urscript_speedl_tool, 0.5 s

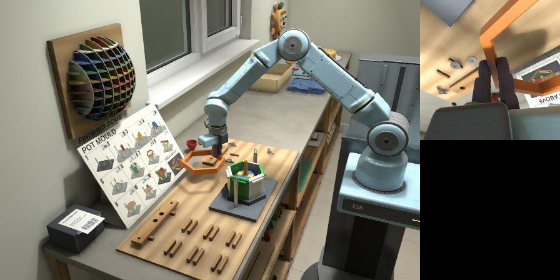R 16 671 1208, 0 100 0, -80 0 -60, 9. Base. Camera 784, -1 45 89, 100 2 0

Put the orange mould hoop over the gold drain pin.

speedl(in_tool([0.152, -0.062, -0.145, 0.00, 0.00, -0.58]), a=5)
rq_move(255)
set_base([0.000, 0.000, 0.000])
